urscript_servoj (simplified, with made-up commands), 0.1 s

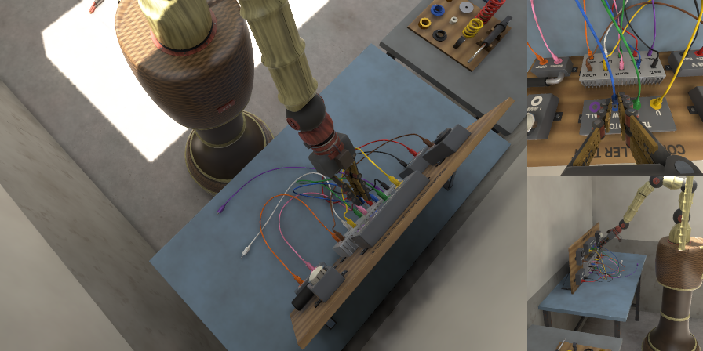R joints -11 -7 78 80 -3 -18 3, 658 131 266, 71 16 -69, -21 98 1, 12. Torso joints 415. Base. Camera 679 -135 1046, -25 12 -96, 55 83 -4
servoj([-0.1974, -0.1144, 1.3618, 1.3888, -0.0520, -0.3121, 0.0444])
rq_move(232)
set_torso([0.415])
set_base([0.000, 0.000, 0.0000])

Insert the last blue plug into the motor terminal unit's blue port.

servoj([-0.1973, -0.1076, 1.3603, 1.3828, -0.0509, -0.3091, 0.0441])
rq_move(255)
